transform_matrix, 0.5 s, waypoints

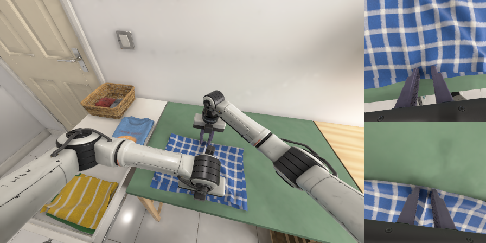R 551 -114 794, 2 0 -100, -21 -98 0, 26. L 321 -59 795, 15 -3 -99, -21 -98 0, 26. Base. Head 0 45. Camera 150 0 1341, 71 0 -71, 0 -100 0
right matrix: 0.977 -0.212 0.020 0.551 -0.212 -0.977 -0.003 -0.114 0.020 -0.001 -1.000 0.794; gripper: 0.026
left matrix: 0.967 -0.208 0.147 0.321 -0.206 -0.978 -0.026 -0.059 0.149 -0.005 -0.989 0.795; gripper: 0.026
base: 0.000 0.000 0.000
head: 0.001 0.787

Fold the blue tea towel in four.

right matrix: 0.977 -0.212 0.011 0.550 -0.212 -0.977 -0.004 -0.115 0.011 0.001 -1.000 0.789; gripper: 0.020
left matrix: 0.968 -0.208 0.138 0.321 -0.206 -0.978 -0.026 -0.059 0.140 -0.003 -0.990 0.792; gripper: 0.021
head: 0.001 0.786
